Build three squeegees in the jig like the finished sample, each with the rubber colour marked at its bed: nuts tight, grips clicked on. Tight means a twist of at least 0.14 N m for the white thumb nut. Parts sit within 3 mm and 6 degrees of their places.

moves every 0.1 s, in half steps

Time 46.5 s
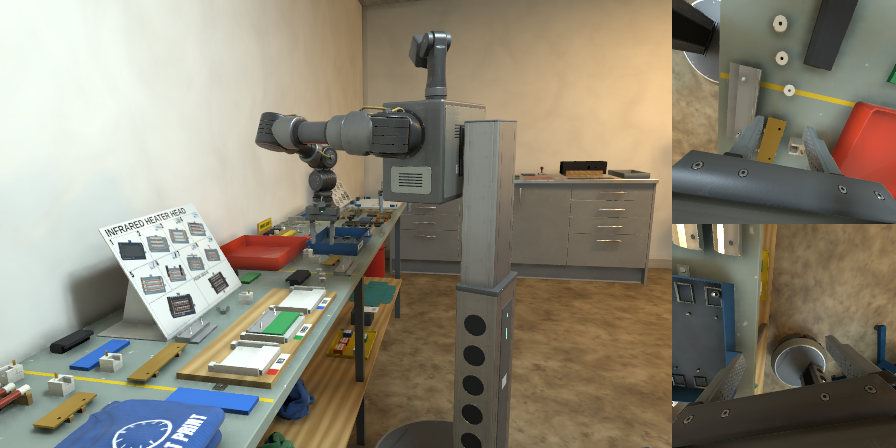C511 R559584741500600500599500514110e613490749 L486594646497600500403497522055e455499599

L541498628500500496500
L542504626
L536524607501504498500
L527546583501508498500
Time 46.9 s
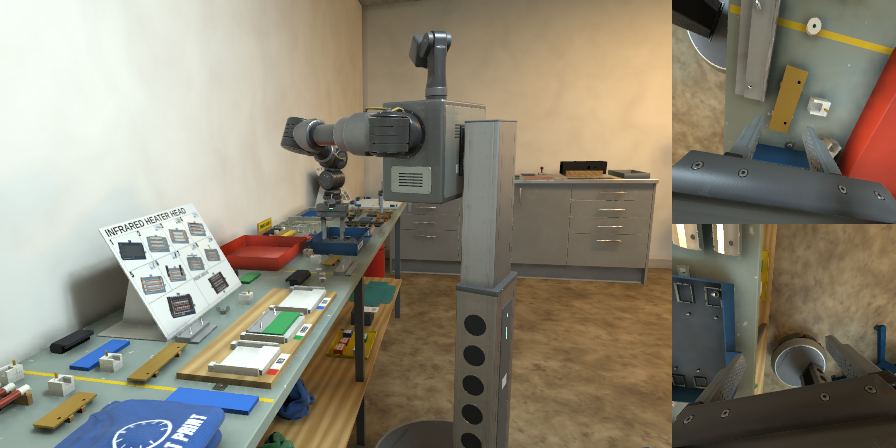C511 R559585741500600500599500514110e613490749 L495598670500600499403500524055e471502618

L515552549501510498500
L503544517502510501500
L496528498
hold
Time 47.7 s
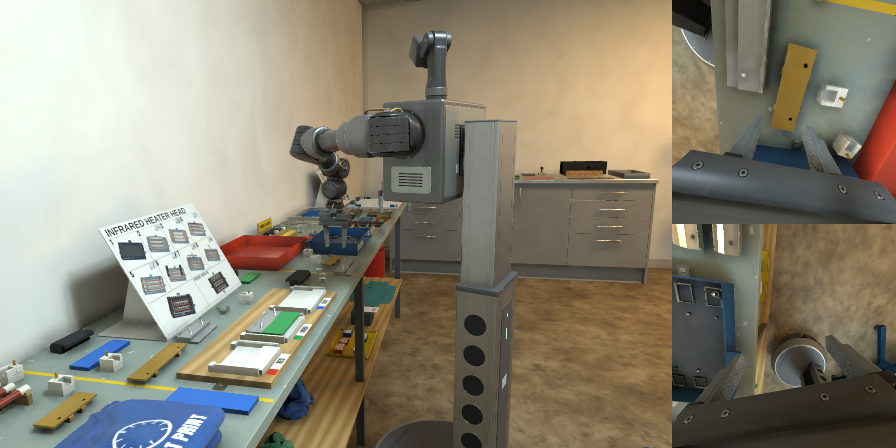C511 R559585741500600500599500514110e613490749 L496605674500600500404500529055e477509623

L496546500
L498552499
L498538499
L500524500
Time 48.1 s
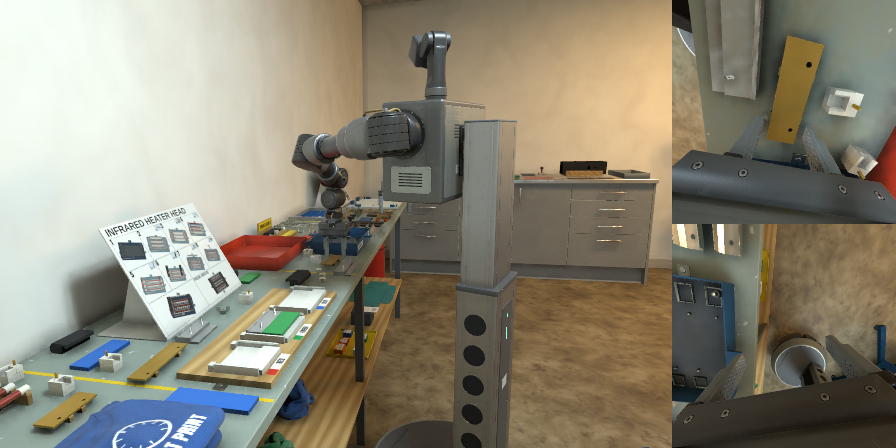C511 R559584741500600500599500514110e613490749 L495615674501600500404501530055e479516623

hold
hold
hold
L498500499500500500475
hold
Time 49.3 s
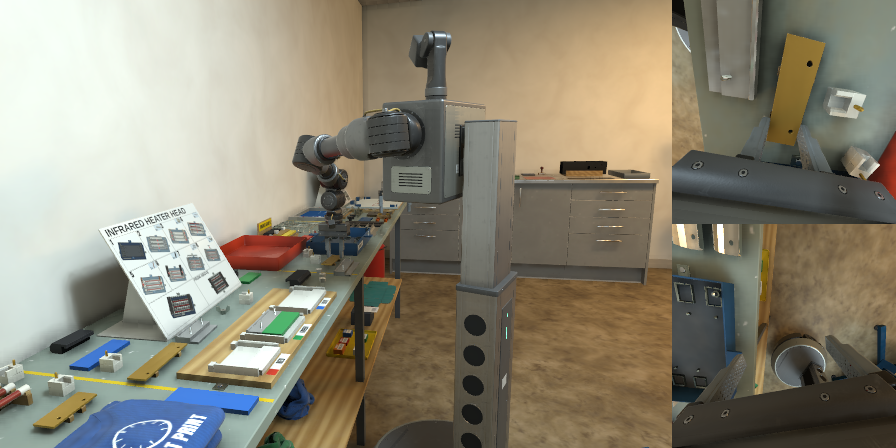C511 R559584741500600500599500514110e613490749 L495615674501600500404501530039e479517623

L500432496500496500500
L493402481500492500500
L488400459500492500500
Re498500499 L474430424e432446442
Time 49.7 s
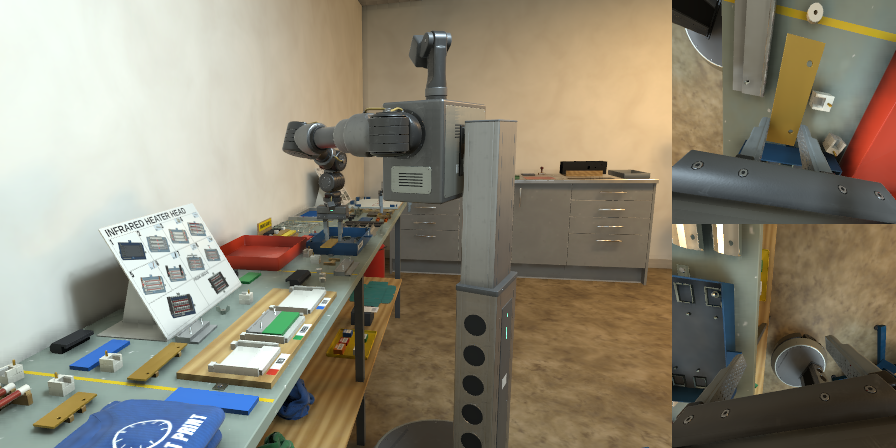C511 R559585741500600500599500514110e613490749 L494596669500600501403500525039e472506619

L464468393e423448424
Re502502501 L458494374e426464412
L458500369e426480403
L459502370e434494400
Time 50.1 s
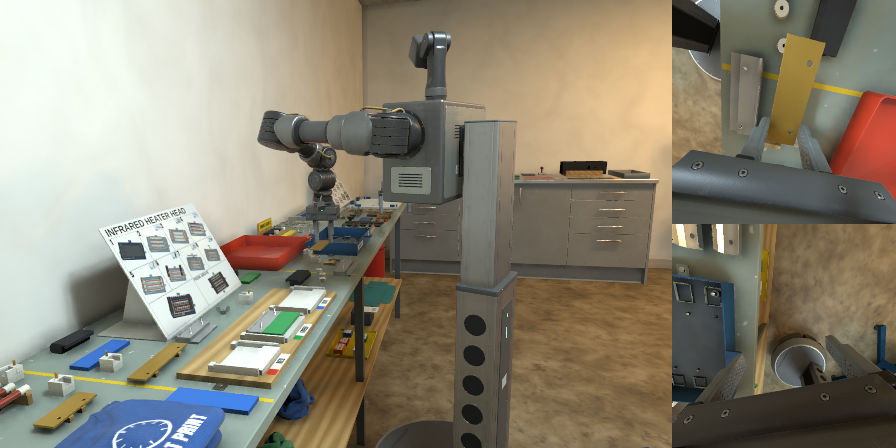C511 R559585741500600500599500514110e613491749 L485595644500600501403500525039e456498601

L459498372e442494398
L460500373e448494394
L460502373498498499500
L460502373
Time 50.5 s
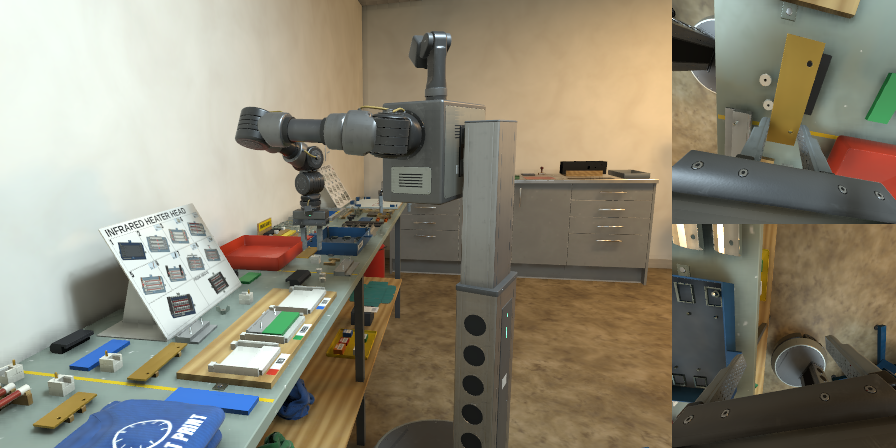C511 R559584741500600500599500514110e613491749 L477594618500600501403500524039e444497579

L459500372
L460500375
L460500375
L461500376
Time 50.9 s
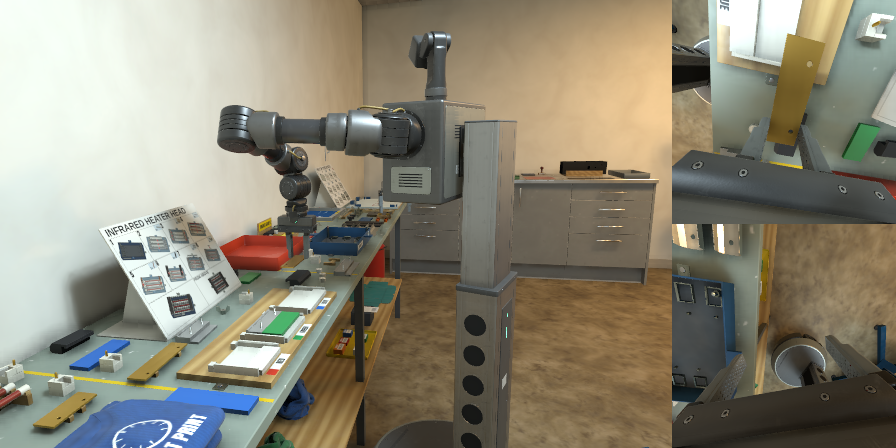C511 R559584741500600500599500514110e613491749 L468595592501600501403500524039e439498550

L461498376499500502500
L464500375
L469500373
L480500369498502499500
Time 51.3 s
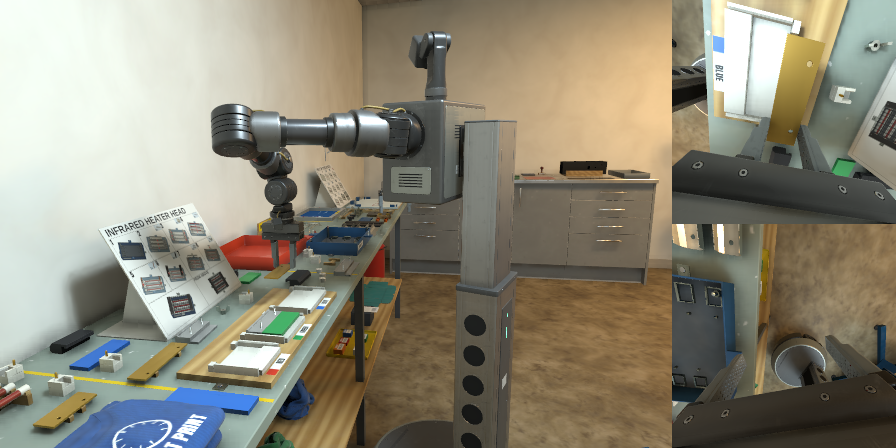C511 R559584741500600500599500514110e613491749 L461594566500600501403500524039e443499518

L489500369
L501500368499504502500
L508498371499504502500
L513498369499504502500
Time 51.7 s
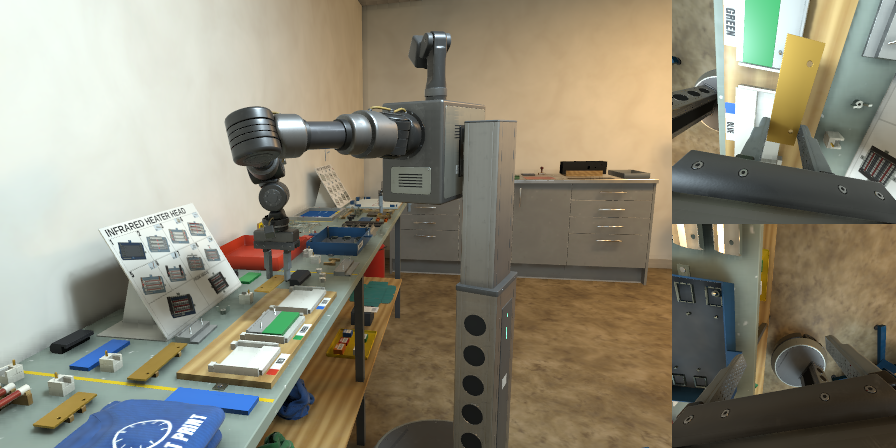C511 R559584741500600500599500514110e613491749 L461594539500600501404500527039e461502486

L513504374
L513522389498498499500
L510540414498494499500
L503546451497492501500
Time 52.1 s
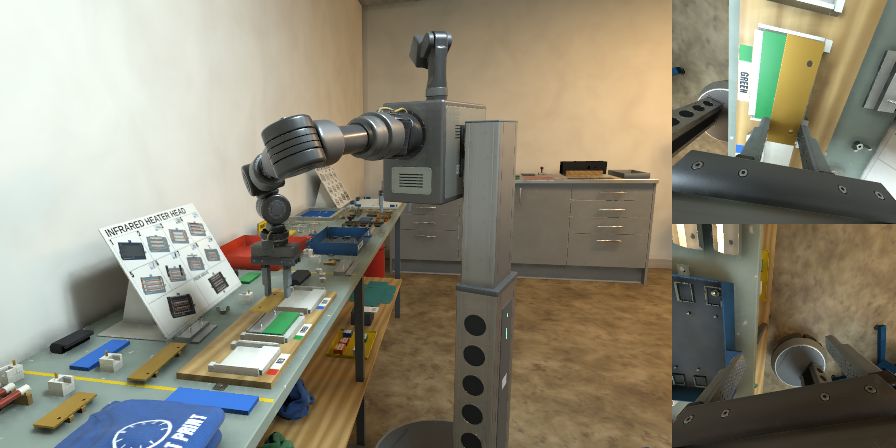C511 R559584740500600500599500514110e613491749 L464600518500600500403500525039e483508467

L500540480497492501500
L498522499500494500500
L499508502
hold
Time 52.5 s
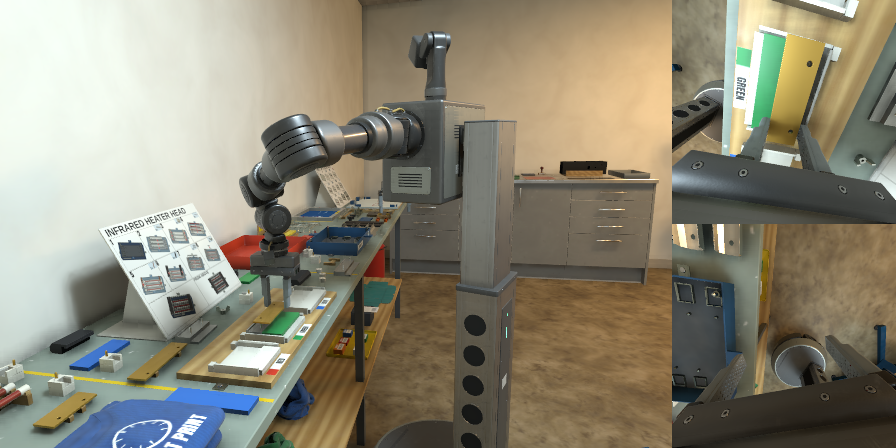C511 R559585741500600500599500514110e613491749 L463604517500600500402500522039e483508466

hold
L500502500
L500506500
L500510500497500501500
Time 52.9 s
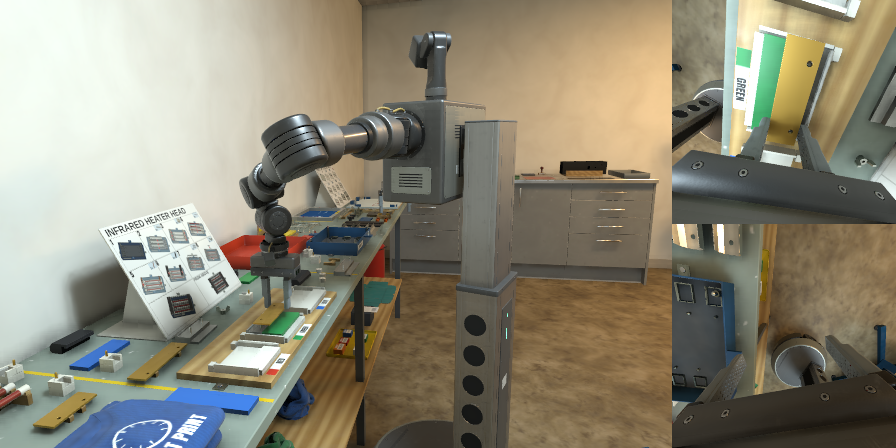C511 R559584741500600500599500514110e613491749 L464605517500600500402500522039e483508466

L500510500
L502510501
L500510500
L500510500
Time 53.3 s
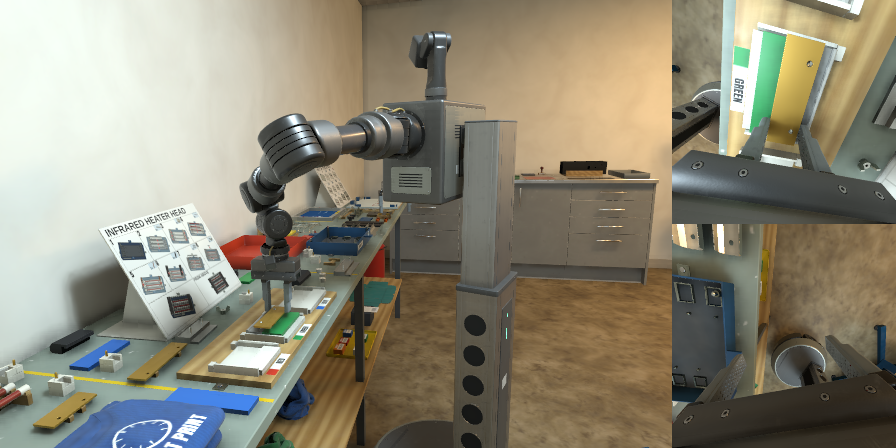C511 R559584741500600500599500514110e613491749 L464607517500600499402500522039e482508468

L500508500
L500508500
L500510500
hold
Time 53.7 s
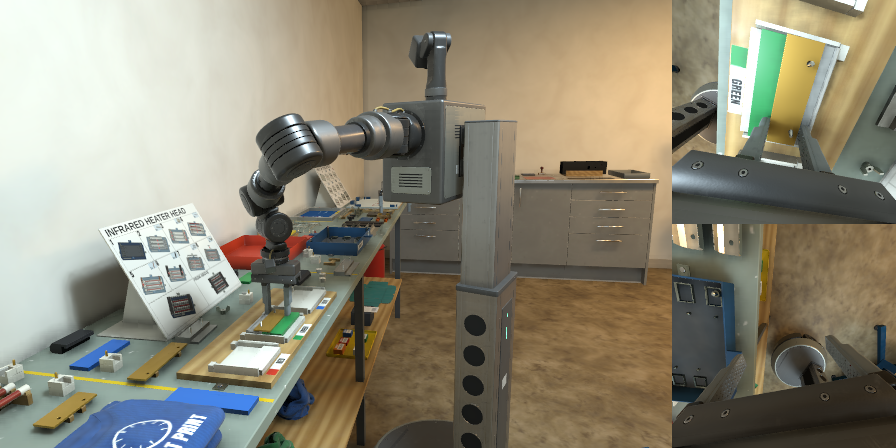C511 R559584741500600500599500514110e613491749 L464609517500600499402500522040e481508468

hold
hold
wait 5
L500500500500500500515
L500500500500500500505
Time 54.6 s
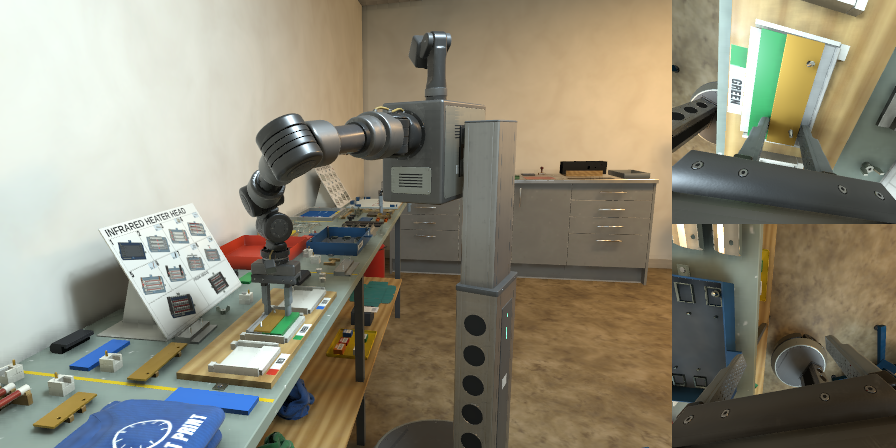C511 R559584741500600500599500514110e613491749 L464609517500600499402500522048e481508468

hold
hold
hold
hold
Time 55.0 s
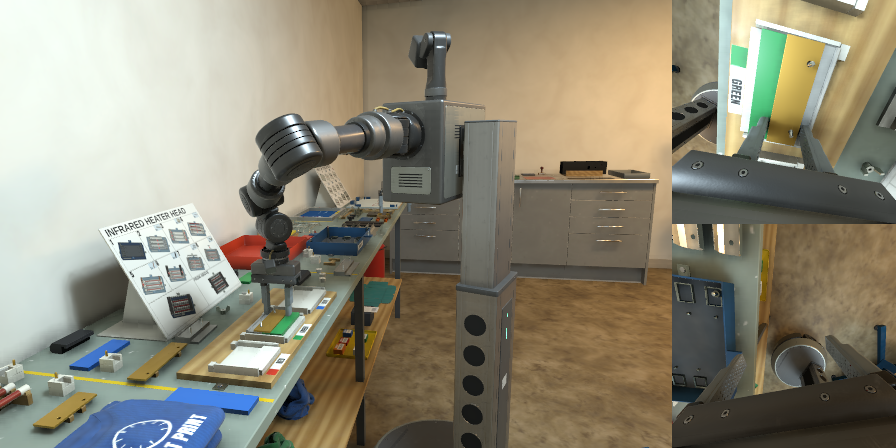C511 R559584741500600500599500514110e613491749 L464609517500600499402500522044e481508468

L500500500
hold
L500488500
L499458502500496500500
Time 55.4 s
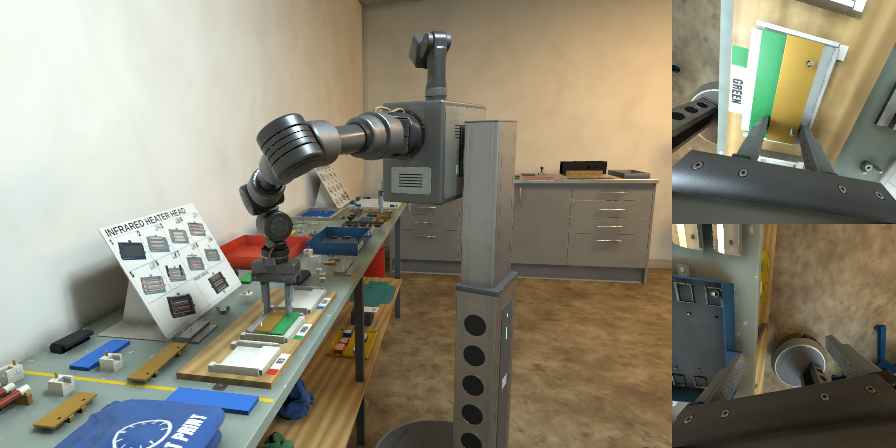C511 R559584741500600500599500514110e613491749 L464607517500600499402500522044e481508468

L499434515500492500494
L498430547500492500500
L492444582500494500500
L486468613
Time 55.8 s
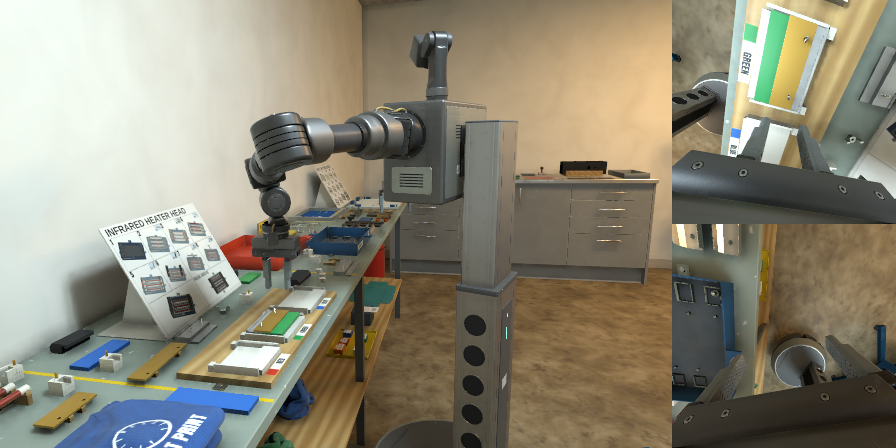C511 R559584740500600500599500514110e613491749 L463595529499600500401499517038e476506471

L485492626
L489502627
L494500630501498498500
L505498626
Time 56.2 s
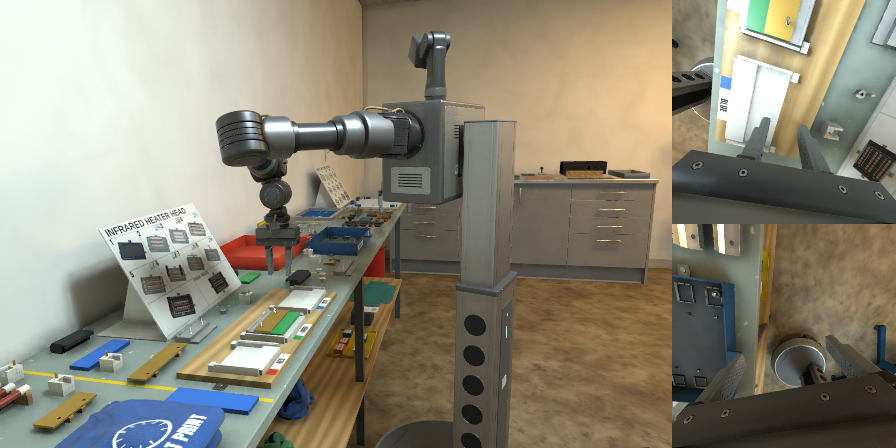C511 R559584741500600500599500514110e613491749 L461595555500600499401500516038e453503497

Re500498500 L515498627e430484648
L527500626e442484656
L538500622e457488657
L547500620e472498657
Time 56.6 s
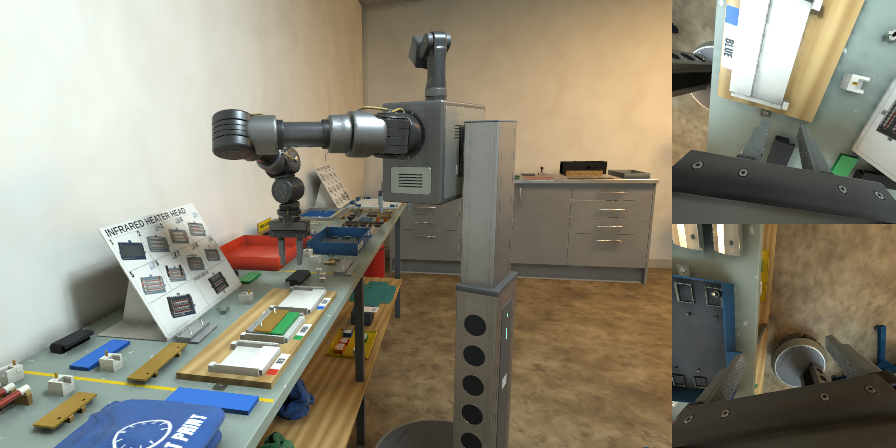C511 R559585741500600500599500514110e613491749 L467595580500600499401500516038e440501529

L554498616e487502655
L558498616e497498651
L558500616e513490654
L555500617e525480649
